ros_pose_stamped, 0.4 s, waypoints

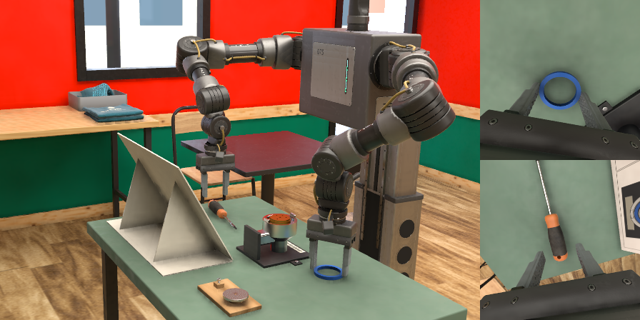R 446 -133 68, 0 0 -100, 100 -6 0, 56. L 373 382 18, 0 0 -100, 59 -81 0, 70. Base. Camera 1201 1531 642, -44 -86 -25, -90 44 2
right_pose: {position: {x: 0.4464, y: -0.1334, z: 0.0681}, orientation: {x: -0.726, y: -0.687, z: -0.001, w: 0.001}}
right_gripper: {position: 0.0555}
left_pose: {position: {x: 0.3734, y: 0.3822, z: 0.0183}, orientation: {x: 0.951, y: 0.308, z: -0.001, w: 0.001}}
left_gripper: {position: 0.0702}
base: {forward: 0.0000, left: 0.0000, turn_left: 0.000}

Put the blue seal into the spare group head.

right_pose: {position: {x: 0.4464, y: -0.1336, z: 0.0680}, orientation: {x: -0.726, y: -0.687, z: -0.001, w: 0.001}}
left_pose: {position: {x: 0.3755, y: 0.3751, z: 0.1047}, orientation: {x: 0.952, y: 0.307, z: 0.000, w: 0.002}}
left_gripper: {position: 0.0614}
